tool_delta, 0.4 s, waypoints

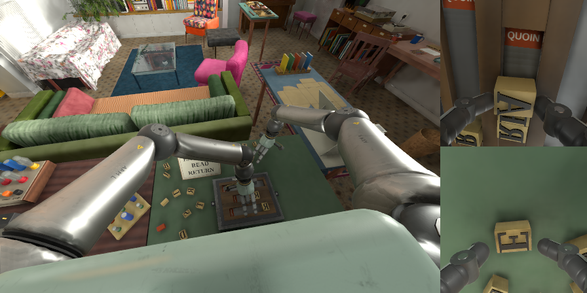R 270 766 511, -2 100 -2, -68 -3 -73, 44, tips 0 -32 145, 23 102 130, 0 30 147, -23 102 130. L 127 745 229, 15 98 -14, -14 16 98, 33, tips 0 27 145, 23 -92 138, 0 -24 146, -23 -92 138. Base. Head -9 54. Camera 811, 0 81 58, 100 0 0

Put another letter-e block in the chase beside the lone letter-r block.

R500500518500500500475t500508500i500500500m500492500r500500500 L497504506498500500485t500497499i500500500m500505499r500500500 B500500500
